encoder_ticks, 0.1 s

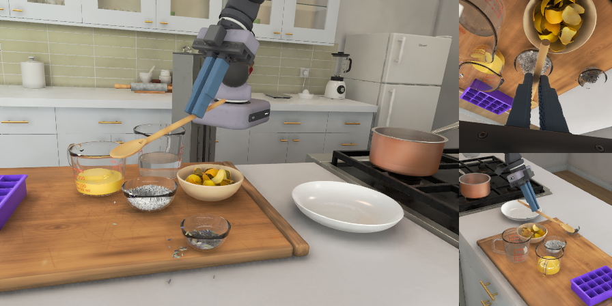R joints 59 28 79 -26 55 55, 260 -534 197, -14 -47 -87, 97 -23 -4, 10. Torso joints 847. Camera 630 -1089 303, -44 85 -27, 88 48 6
2725,2372,2947,1749,2672,2674,10,847

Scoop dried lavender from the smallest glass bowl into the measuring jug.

2711,2395,2922,1727,2691,2595,0,847
